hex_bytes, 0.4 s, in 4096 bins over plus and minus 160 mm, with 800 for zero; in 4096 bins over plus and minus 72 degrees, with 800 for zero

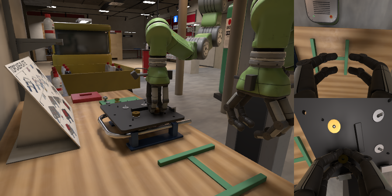R 34 217 620, 0 100 0, -26 0 96, 0, tips 18 -7 147, 18 8 148, -18 7 148, -18 -9 147. L 240 190 376, 0 100 0, 47 0 -88, 24, tips 18 20 131, 18 -20 131, -18 -20 131, -18 20 130. Base. Camera 302, 0 28 96, 100 0 0

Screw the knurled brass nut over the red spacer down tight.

8008008007FC7F8D9DFFF8048A07AF80073B78A80071E7808008EF788800800800800800800CEB800800800800800800800800800800800800800800800
